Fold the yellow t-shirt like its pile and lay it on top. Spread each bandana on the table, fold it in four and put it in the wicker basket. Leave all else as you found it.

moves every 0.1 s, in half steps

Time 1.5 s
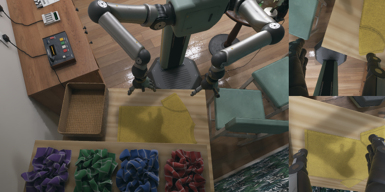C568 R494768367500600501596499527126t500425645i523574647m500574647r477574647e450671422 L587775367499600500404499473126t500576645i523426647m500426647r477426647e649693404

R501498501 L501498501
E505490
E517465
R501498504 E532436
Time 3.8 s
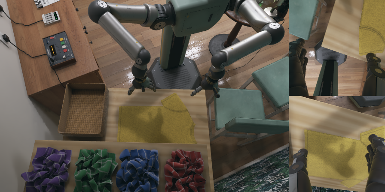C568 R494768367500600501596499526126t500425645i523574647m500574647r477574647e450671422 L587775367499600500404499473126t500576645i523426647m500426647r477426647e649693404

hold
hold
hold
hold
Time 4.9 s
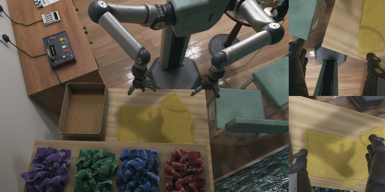C568 R494768367500600501596499526126t500425645i523574647m500574647r477574647e450671422 L587775367499600500404499473126t500576645i523426647m500426647r477426647e649693404

E384488
E371487
E375487
E394489
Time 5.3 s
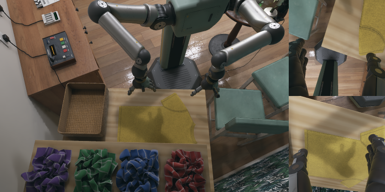C568 R494768367500600501596499526126t500425645i523574647m500574647r477574647e450671422 L587775367499600500404499473126t500576645i523426647m500426647r477426647e649693404

E427493
hold
hold
hold
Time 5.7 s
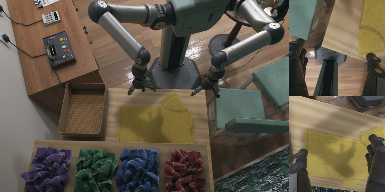C568 R494768367500600501596499526126t500425645i523574647m500574647r477574647e450671422 L587775367499600500404499473126t500576645i523426647m500426647r477426647e649693404

hold
hold
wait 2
E492502
E469507
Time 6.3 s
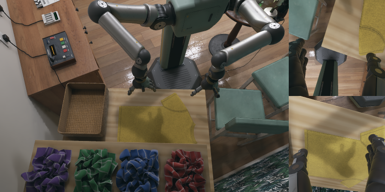C568 R494768367500600501596499526126t500425645i523574647m500574647r477574647e450671422 L587775367499600500404499473126t500576645i523426647m500426647r477426647e649693404

E435514
E403521
E381525
E376527
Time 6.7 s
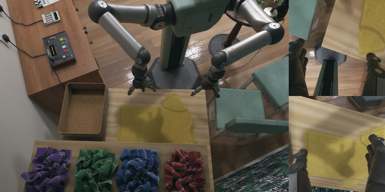C568 R494768367500600501596499526126t500425645i523574647m500574647r477574647e450671422 L587775367499600500404499473126t500576645i523426647m500426647r477426647e649693404

E388524
E416519
E451511
hold
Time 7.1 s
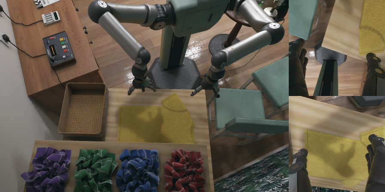C568 R494768367500600501596499526126t500425645i523574647m500574647r477574647e450671422 L587775367499600500404499473126t500576645i523426647m500426647r477426647e649693404

hold
hold
hold
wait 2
B500499499
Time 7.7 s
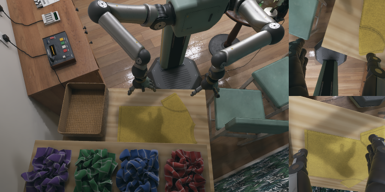C568 R494768367500600501596499526126t500425645i523574647m500574647r477574647e450671422 L587775367499600500404499473126t500576645i523426647m500426647r477426647e649693404

B499492494
B498481486
B498469478
B497459470
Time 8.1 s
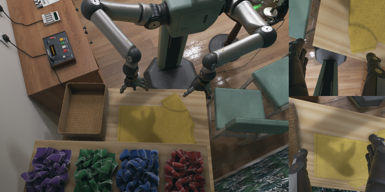C568 R479768369500600501598500521126t500425645i523574647m500574647r477574647e440671426 L572775365499600500402499478126t500576645i523426647m500426647r477426647e638693400

L493500502 B495451464
B494446460
B494444458
B494444459
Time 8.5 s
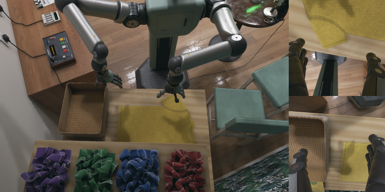C568 R440768378501600501600499509126t500425645i523574647m500574647r477574647e410671438 L532775362499600500400500490126t500576645i523426647m500426647r477426647e604693389

B495446461
B495452464
B496460470
B497470477
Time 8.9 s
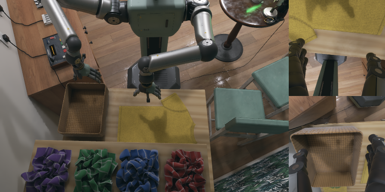C568 R409769388501600501600499499126t500425645i523574647m500574647r477574647e385671453 L499775364500600500400500500126t500576645i523426647m500426647r477426647e572693382

B499481485
L508498501
hold
hold
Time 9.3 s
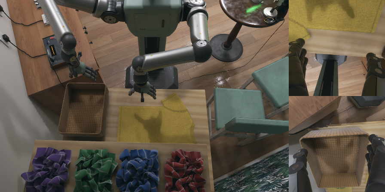C568 R406768390500600501600500497126t500425645i523574647m500574647r477574647e379671456 L495775364499600501400499502126t500576645i523426647m500426647r477426647e565693381

hold
hold
hold
hold
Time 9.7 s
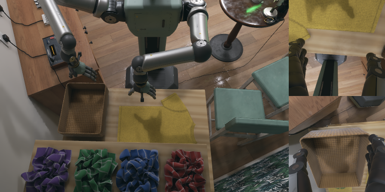C568 R405768391501600501600499497126t500425645i523574647m500574647r477574647e379671457 L494775364500600500400500502126t500576645i523426647m500426647r477426647e565693381

hold
hold
hold
E502500
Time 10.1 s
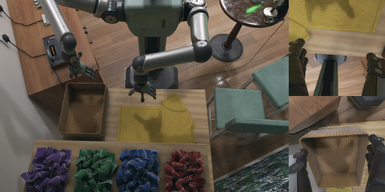C568 R405768390501600501600499497126t500425645i523574647m500574647r477574647e379671456 L495775364499600500400499502126t500576645i523426647m500426647r477426647e565693381

E515499
E541497
E573495
E604492
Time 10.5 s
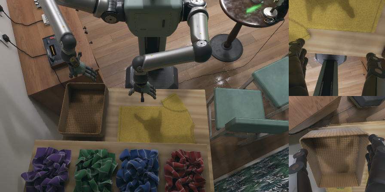C568 R405768390501600501600499497126t500425645i523574647m500574647r477574647e379671456 L494775364499600500400499502126t500576645i523426647m500426647r477426647e565693381

E628491
E643490
E647490
E640490
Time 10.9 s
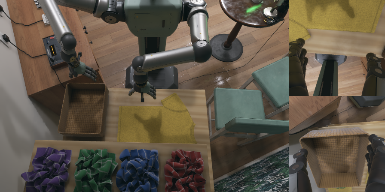C568 R405768390501600501600499497126t500425645i523574647m500574647r477574647e379671456 L494775364499600500400499502126t500576645i523426647m500426647r477426647e565693381

E621491
E594493
E560496
hold
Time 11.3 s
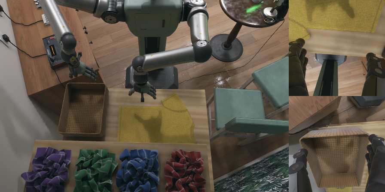C568 R405768390501600501600499497126t500425645i523574647m500574647r477574647e379671456 L494775364499600500400499502126t500576645i523426647m500426647r477426647e565693381

hold
hold
hold
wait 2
L507498502500496500500t500499500i500501500m500501500r500501500
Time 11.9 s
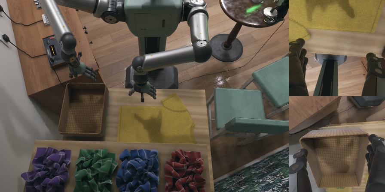C568 R405768390501600501600499497126t500425645i523574647m500574647r477574647e379671456 L494775364499600500400499502126t500576645i523426647m500426647r477426647e565693381

L513498502500490500500t500496500i500504500m500504500r500504500e507490502
L518498503500486500500t500492500i500508500m500508500r500508500e512480505
L523498506500482500500t500490500i500510500m500510500r500510500e516478506
L529500506500476500500t500489500i500511500m500511500r500511500e521478507
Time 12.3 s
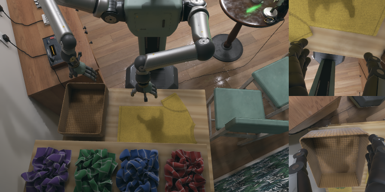C568 R405768390501600501600499497126t500425645i523574647m500574647r477574647e379671456 L498775364500600500400500492117t500569645i523434647m500434647r477434647e568689382

L531500506500470500500t500491500i500510500m500510500r500510500e523478508
L535500505498466501500t500493500i500511500m500511500r500511500e527480507
L537502506500466500500t500494500i500511500m500511500r500511500e527482507
L537504506500466500500t500494500i500511500m500511500r500511500e527480509
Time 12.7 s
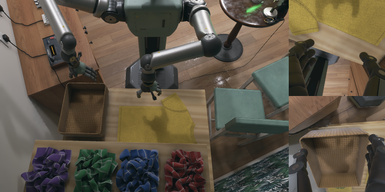C568 R405768390501600501600499497126t500425645i523574647m500574647r477574647e379671456 L505776365500600500405500468095t500559646i523447647m500447647r477447647e574684384

L535504507500464500500t500493500i500511500m500511500r500511500e526482509
L535504507500464500500t500492499i500511500m500511500r500511500e523484508
L533506507500466500500t500491499i500512500m500512500r500512500e526494505
L533506507500466500500t500491500i500512500m500512500r500512500e528504502
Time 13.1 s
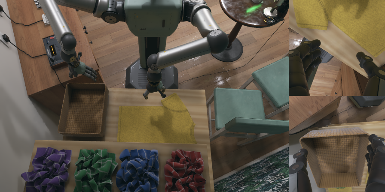C568 R405768390501600501600499497126t500425645i523574647m500574647r477574647e379671456 L512777366500600500418500443075t500552645i523459647m500459647r477459647e580681385

L533506507500464500500t500490500i500512500m500512500r500512500e524500504
L533506505500464500500t500490500i500512500m500512500r500512500e521490507
L531508506500466500500t500490500i500512500m500512500r500512500e520496505
L531510508500466500500t500490500i500506500m500506500r500506500
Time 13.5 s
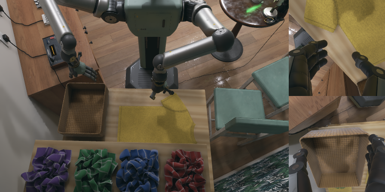C568 R405768390501600501600499497126t500425645i523574647m500574647r477574647e379671456 L519779367500600500436500423051t500542645i523473647m500473647r477473647e586680387

L531510506500464500500t500489500i500505500m500505500r500505500
L529510506500464500500t500488500
L527510507500466500500t500488500
L527510507499466498500t500496499i500503499m500503499r500503499
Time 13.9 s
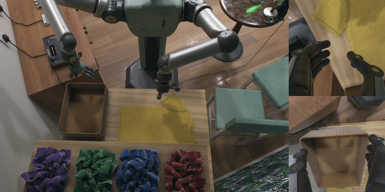C568 R405768390501600501600499497126t500425645i523574647m500574647r477574647e379671456 L525782368500600500459500409034t500530645i523478647m500478647r477478647e592683387

L527510507499464498500t500489497i500507498m500507498r500507498
L527512507500466500500t500497500i500500499m500500499r500500499
L526514505498466501500t500497499i500501500m500501500r500501500
L526518505498464501500t500500501i500496501m500496501r500496501
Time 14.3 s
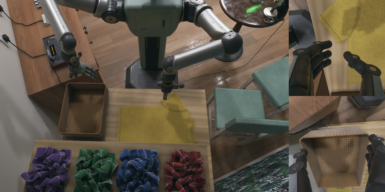C568 R405768390501600501600499497126t500425645i523574647m500574647r477574647e379671456 L531785369500600500485500401026t500524644i523480646m500480646r477480646e597687387

L524522505500464500500
L523528508500464500500e515518500
L523532506500466500500
L523534506500466500500
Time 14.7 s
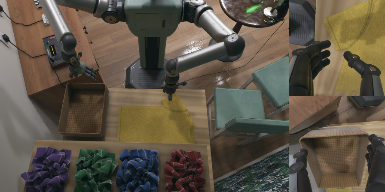C568 R405768390501600501600499497126t500425645i523574647m500574647r477574647e379671456 L536791370500600500513500401028t500524645i523478646m500478646r477478646e601691387

L521536507500466500500
L519536507500468500500
L518536505500470500500
L514530504498474501500
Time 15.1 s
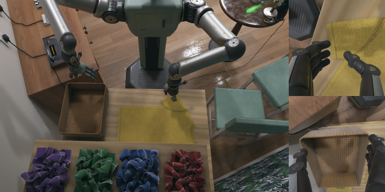C568 R405768390501600501600499497126t500425645i523574647m500574647r477574647e379671456 L540799370500600500537500407028t500524645i523478646m500478646r477478646e604697387

L512524505498478501500
L509516504500484500500
L507512502500490500500
hold
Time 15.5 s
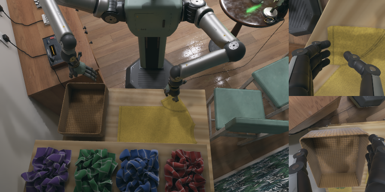C568 R405768390501600501600499497126t500425645i523574647m500574647r477574647e379671456 L541803371500600500548500412028t500524645i523478646m500478646r477478646e606701386

L503500503500498500500
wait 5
L502498501
hold
hold
hold
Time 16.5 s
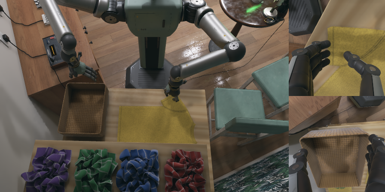C568 R405768390501600501600499497126t500425645i523574647m500574647r477574647e379671456 L542804371500600500550500413028t500524645i523478646m500478646r477478646e606701386

hold
R501498502499500498500
R499498504
R497500505497502497500
R497500505496502495500
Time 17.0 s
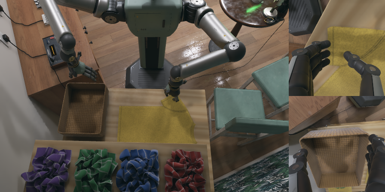C568 R405768391502600500600498497126t500425645i523574647m500574647r477574647e378673458 L542804371500600500550500413028t500524645i523478646m500478646r477478646e606701386

R497502505498500492500
R497504505498500492500e491512513
R499506504495502491500e490516515
R501504504495500489500
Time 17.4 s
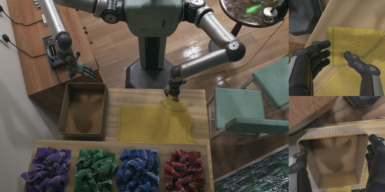C568 R404770391509600497600491496126t500425645i523574647m500574647r477574647e376677462 L542804371500600500550500413028t500524645i523478646m500478646r477478646e606701386

R501506504494500487500
R505510503494500487500
R509512502496498485500
R515514500493496483500e485546513
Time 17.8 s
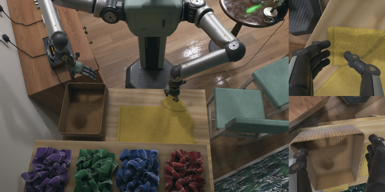C568 R405772391520598494598480497126t500425645i523574647m500574647r477574647e372684467 L542804371500600500550500413028t500524645i523478646m500478646r477478646e606701386

R520514496493494481500e483552513
R526516495493492481500e483556507
R531516493493490481500e484560501
R537516489490488480500e487560498
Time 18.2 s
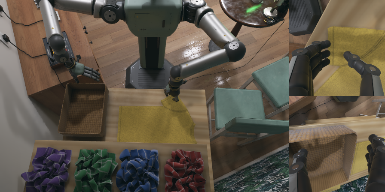C568 R409775390532594490595468503126t500425645i523574647m500574647r477574647e369696469 L542804371500600500550500413028t500524645i523478646m500478646r477478646e606701387

R544516485490486480500e488560493
R549514484490484480500e493564481
R557512481491482482500e491562476
R562510478489480482500e496560466
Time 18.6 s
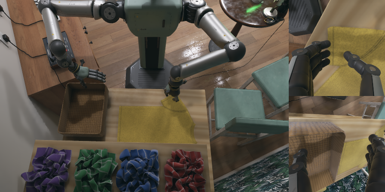C568 R421779385549586488587453518126t500425645i523574647m500574647r477574647e366709467 L542804371500600500550500413028t500524645i523478646m500478646r477478646e606701387

R567510479489478484500e497560461
R571504478487474485500e502554456
R571502479488472489500e506542448
R574498481489472491500e510534441
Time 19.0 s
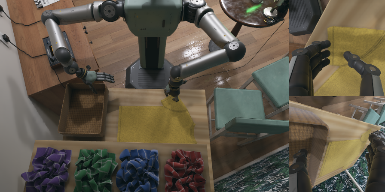C568 R436781380560579491576447538126t500425645i523574647m500574647r477574647e367720457 L542804371500600500550500413028t500524645i523478646m500478646r477478646e606701386

R575494480490470493500e514528433
R574494483488468495500e517522430
R571490486487468498500e519510428
R569490488487466499500e523498427
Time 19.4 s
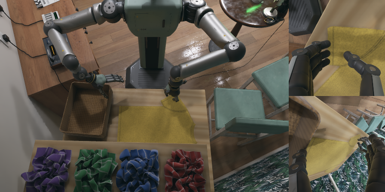C568 R452780376564577500562448559126t500423644i523574647m500574647r477574647e370724443 L542804371500600500550500413028t500524645i523478646m500478646r477478646e606701386

R566490489488466501500t500502501e525486428
R559488489487466506500e529480429
R552486491486468508500e528474432
R544488494486468510500e532466437
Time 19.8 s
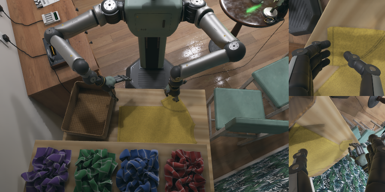C568 R464778374561579507548456576126t500424645i523574647m500574647r477574647e376719428 L542804371500600500550500413028t500524645i523478646m500478646r477478646e606701387

R536488494487468512500e533454441
R527488492488470516500e538450443
R519488493489474518500e536446452
R512486490487476518500e536444460
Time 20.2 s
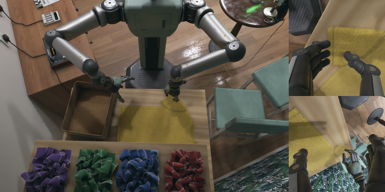C568 R470776372550585513532468589126t500425645i523574647m500574647r477574647e384709416 L542804371500600500550500413028t500524645i523478646m500478646r477478646e606701387

R505486490487476518500e536440467
R499486490487478520500e537440471
R492484488487480520500e537440477
R488484487490482522500e536442481
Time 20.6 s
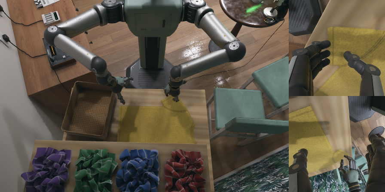C568 R470773368533594512517482597126t500425645i523574647m500574647r477574647e391695411 L542804371500600500550500413028t500524645i523478646m500478646r477478646e606701386

R483482486492486521500e536440488
R479480485491488519500e533444492
R479480485491488519500e530450496
R478480488490490517500e530454497
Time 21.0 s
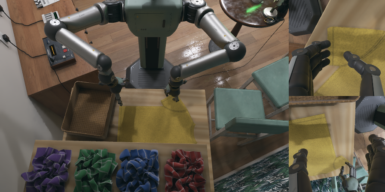C568 R465769365518598508509491599126t500425645i523574647m500574647r477574647e398683409 L542804371500600500550500413028t500524645i523478646m500478646r477478646e606701386

R478480488490492517500e527458500
R478480490492494515500e525464501
R481482491496496514500e523466502
R483484492495496512500e521472502
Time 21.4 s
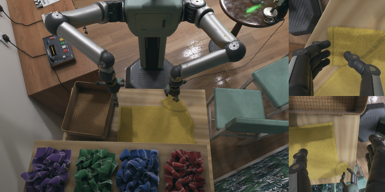C568 R460765362506600503505497600126t500425645i523574647m500574647r477574647e402675410 L542804371500600500550500413028t500524645i523478646m500478646r477478646e606701386

R486486494495496510500e517478501
R488486495496498507500e513482502
R491490498e511488501
R496494499499500502500
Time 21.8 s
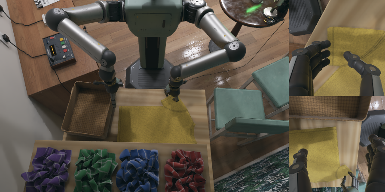C568 R457763360501600500503500600126t500425645i523574647m500574647r477574647e405670411 L542804371500600500550500413028t500524645i523478646m500478646r477478646e606701386

hold
hold
hold
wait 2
R502498506
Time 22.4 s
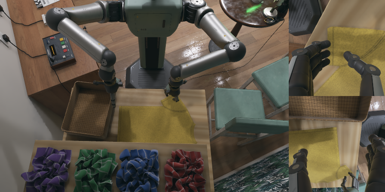C568 R457763360500600500503500600126t500425645i523574647m500574647r477574647e405670411 L542804371500600500550500413028t500524645i523478646m500478646r477478646e606701387

hold
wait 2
R501500502t500503500i500497500m500497500r500497500
R502504499t500506500i500494500m500494500r500494500
R506510498t500509500i500491500m500491500r500491500
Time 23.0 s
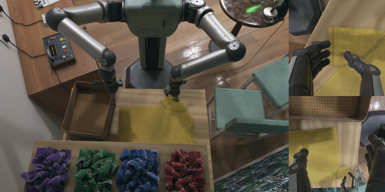C568 R457763360500600500503500600125t500428646i523571647m500571647r477571647e405670411 L542804371500600500550500413028t500524645i523478646m500478646r477478646e606701387

R507514496t500510500i500490500m500490500r500490500
R507518496t500509500i500489500m500489500r500489500
R509520495t500508499i500489499m500489499r500489499
R508522493t500506499i500489499m500489499r500489499
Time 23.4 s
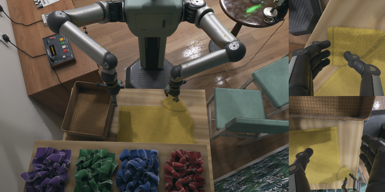C568 R459767359500600500503500600102t500438646i523558647m500558647r477558647e406672409 L542804371500600500550500413028t500524645i523478646m500478646r477478646e606701387

R508524493t500506499i500489500m500489500r500489500
R509526495t500506499i500489500m500489500r500489500
R507524496t500508499i500489500m500489500r500489500
R507524494t500509500i500488500m500488500r500488500
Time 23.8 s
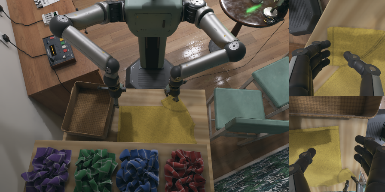C568 R460773357500600500503500600085t500444645i523546647m500546647r477546647e408675405 L542804371500600500550500413028t500524645i523478646m500478646r477478646e606701387

R507524496t500510500i500488500m500488500r500488500
R505524496t500510500i500488500m500488500r500488500
R503526497t500510500i500488500m500488500r500488500
R503526497t500510500i500488500m500488500r500488500
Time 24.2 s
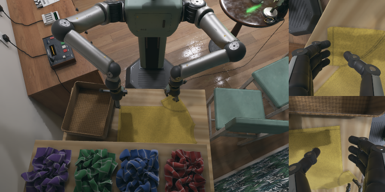C568 R461778356500600500503500600061t500454645i523533647m500533647r477533647e409678403 L542804371500600500550500413028t500524645i523478646m500478646r477478646e606701387

R503524497t500510500i500495500m500495500r500495500
R501524498t500511500i500495500m500495500r500495500
R501526498t500512500i500497500m500497500r500497500
R501526498t500512500e511510488
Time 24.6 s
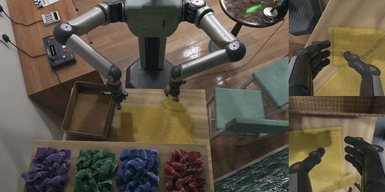C568 R462785355500600500503500600040t500466645i523524647m500524647r477524647e410682400 L542804371500600500550500413028t500524645i523478646m500478646r477478646e606701387

R501524498t500502500e511510488
R501524498t500511497i500493498m500493498r500493498e503518489
R502526499t500502500i500499500m500499500r500499500e501526487
R499526498t500502500e501530487
